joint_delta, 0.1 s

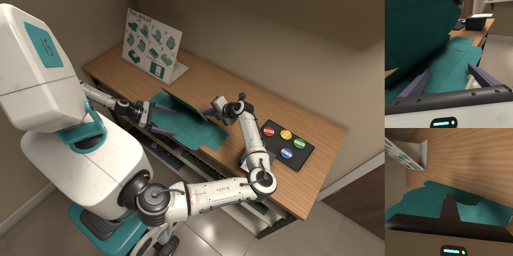R joints 76 44 -82 85 116 -56 33, 545 -79 879, 9 72 -69, -4 -69 -72, 0. L joints 66 59 -104 125 -3 -19 69, 436 46 819, 51 -73 -46, -82 -57 0, 122. Torso joints 300. Base. Camera -5 -419 1701, 44 34 -83, 59 -81 -2

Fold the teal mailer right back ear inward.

R496438518341542436395500 L514489475484532503500500 B500500500
